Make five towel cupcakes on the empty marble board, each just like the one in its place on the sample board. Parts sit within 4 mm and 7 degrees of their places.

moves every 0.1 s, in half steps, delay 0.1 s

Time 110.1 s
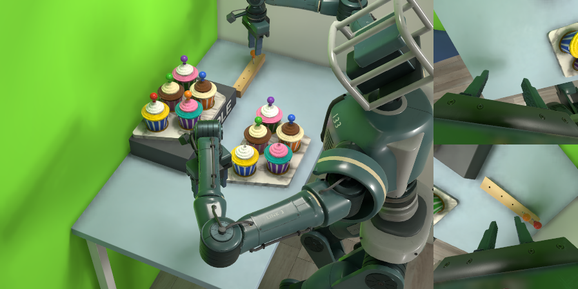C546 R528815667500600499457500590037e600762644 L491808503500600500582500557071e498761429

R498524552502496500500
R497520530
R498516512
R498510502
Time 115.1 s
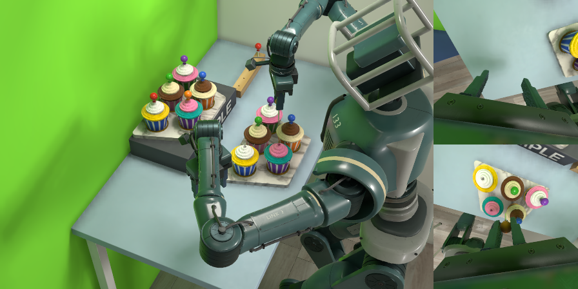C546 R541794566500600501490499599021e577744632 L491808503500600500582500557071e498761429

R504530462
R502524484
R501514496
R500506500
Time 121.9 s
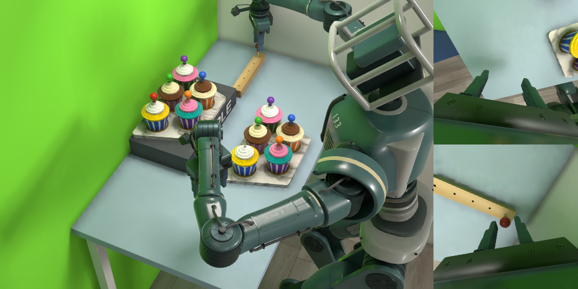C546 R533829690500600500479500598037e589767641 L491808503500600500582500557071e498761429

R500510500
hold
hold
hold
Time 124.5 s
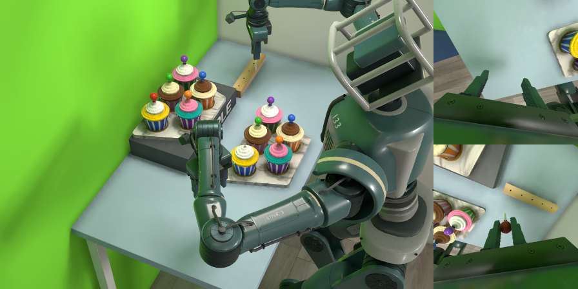C546 R527804640499600500483500599022e603755644 L491808503500600500582500557071e498761429

R488482397e471480491
R488484397500504500500
R488484395
R488484397500502500500
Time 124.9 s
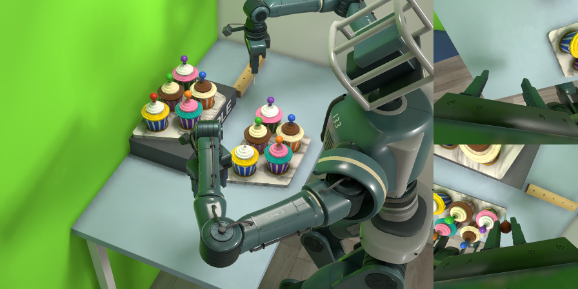C546 R525800616500600500486499599022e596752642 L491808503500600500582500557071e498761429

R488486397498504500500
R488488397498504500500e443480473
R488490397e442476469
R488490397500502500500
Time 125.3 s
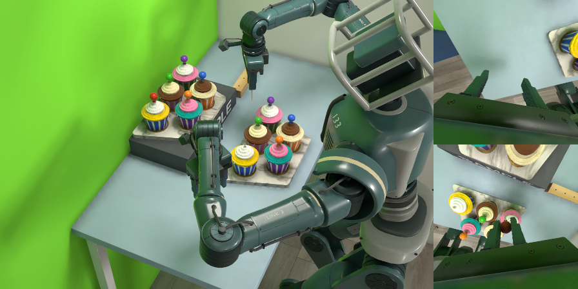C546 R522797594500600500489500599022e585749637 L491808503500600500582500557071e498761429

R488492395500504500500
R488496395
R488500397498502502500
R489508401e443488447
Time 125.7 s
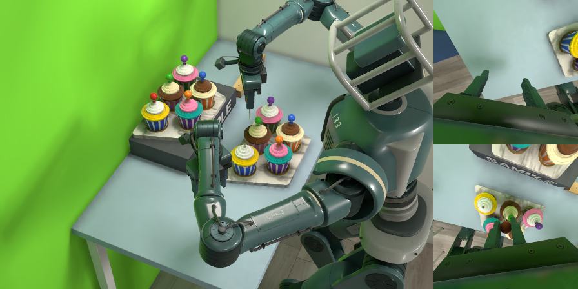C546 R519796570500600501491499600022e570745628 L491808503500600500582500557071e498761429

R492516420498502500500
R494522448
R496522473
R497518491
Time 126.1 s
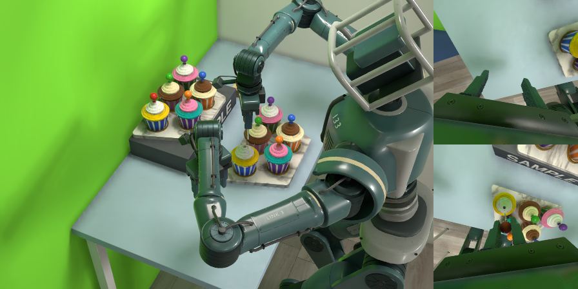C546 R518799555500600500492500600022e560744618 L491808503500600500582500557071e498761429

R500512498
hold
hold
hold
R495512503499500504500
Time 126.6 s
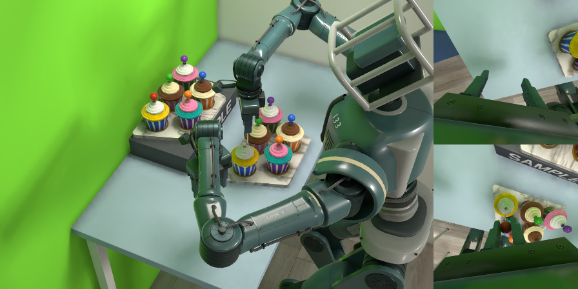C546 R518801555500600500492500600022e559745617 L491808503500600500582500557071e498761429

R493524505501500506500
R497534504
R500540500
R500544500
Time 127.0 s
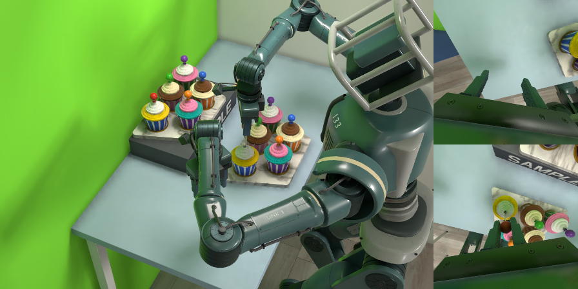C546 R517806555497600500492500600022e559747618 L491808503500600500582500557071e498761429

R500542500
R498540500
R498538500
R500528500
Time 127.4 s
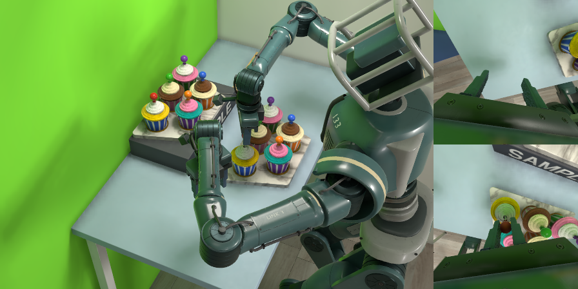C546 R517815555497600500492500600022e558752618 L491808503500600500582500557071e498761429

R500518500e500500500
R500510500e500498500
hold
hold
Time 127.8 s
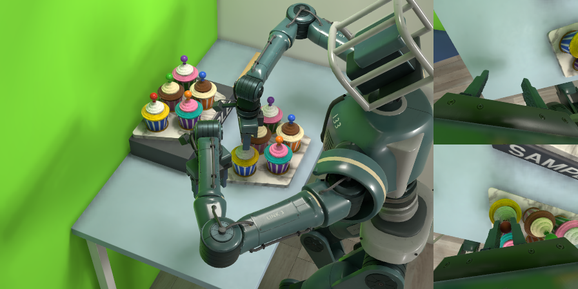C546 R517820555497600500492500600022e558754618 L491808503500600500582500557071e498761429

hold
hold
hold
R500500500500500500540
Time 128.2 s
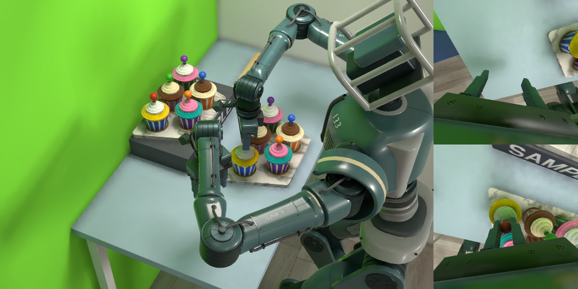C546 R517820555497600500492500600022e558754618 L491808503500600500582500557071e498761429

R500500500500500500540
R500500500500500500540
R500500500498500500537
hold
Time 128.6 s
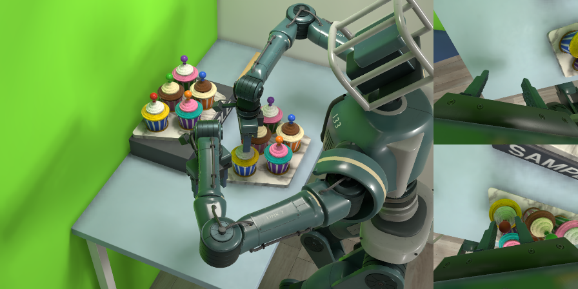C546 R517820555497600500492499600043e557754618 L491808503500600500582500557071e498761429

hold
hold
hold
R500490500
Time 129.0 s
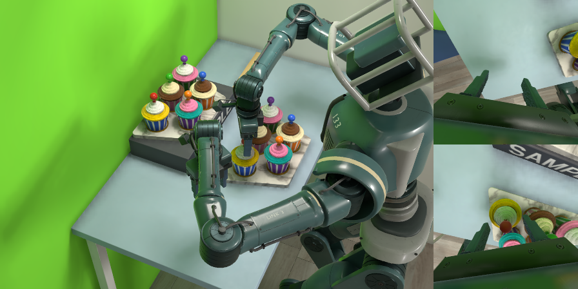C546 R517820555497600499492500600071e558754619 L491808503500600500582500557071e498761429

R500474500
R505454507
R511438520
R520436544
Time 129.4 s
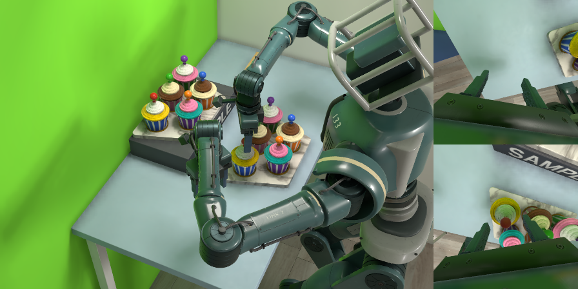C546 R517814556497600499492500600071e559752619 L491808503500600500582500557071e498761429

R533446572
R543462592e578484559
R546476598502500498500e584494558
R545484600e592504557
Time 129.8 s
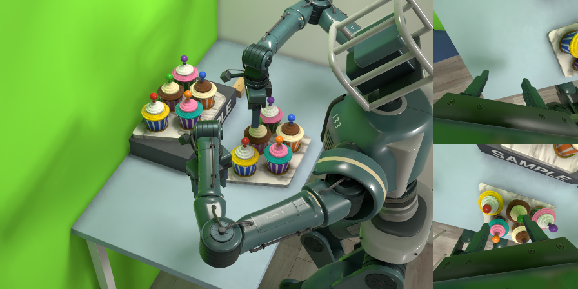C546 R522803567497600499492501600071e572747629 L490808503500600500582500557071e498761429

R545492600e594510549
R547496600500500498500e595514541
R547500600e596518533
R547504602e595520525
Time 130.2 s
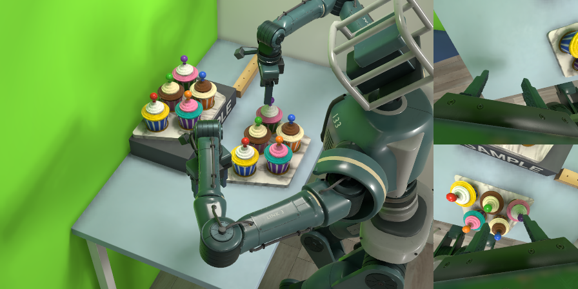C546 R534800592498600499492500600071e592749640 L491808503500600500582500557071e498761429

R547506600501500496500
R547508600
R547512600
R546514598
